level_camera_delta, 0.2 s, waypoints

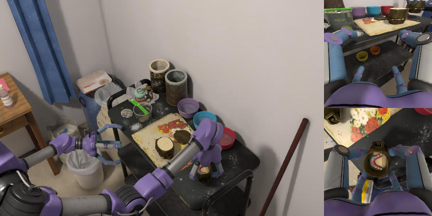R 101 1291 909, -7 99 10, 77 12 -62, 85, tips 0 -52 178, 52 0 178, 1 53 178, -54 -1 179. L -310 1405 1148, 98 18 7, 17 -70 -70, 154, tips 0 87 179, 87 0 179, 0 -87 179, -87 0 179. Camera 2176, -4 71 70, 100 6 0

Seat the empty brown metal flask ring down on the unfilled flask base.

R503520496500499499485t500514496i479500493m498477492r524500492 L500500500500500500499t500500500i500500500m500500500r500500500
